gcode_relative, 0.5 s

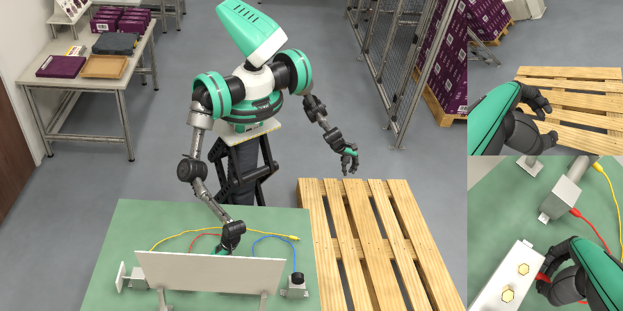R 487 -405 53, 27 31 -91, -53 -74 -41, 8, tips 14 37 123, 24 60 124, 5 60 124, -10 43 56, -22 41 51. L 375 294 134, 29 -11 -95, 4 -99 13, 27, tips 15 -26 124, 23 -68 125, 6 -68 125, -10 -40 66, -22 -39 59. Base. Camera 1204 -875 1380, -63 42 -66, 53 85 3

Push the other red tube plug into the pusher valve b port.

T1 G91 G1 X2.6 Y-2.3 Z0.4 A0.0 B0.0 C0.0 S0.0
T2 G91 G1 X0.0 Y0.0 Z0.0 A0.0 B0.0 C0.0 S26.8
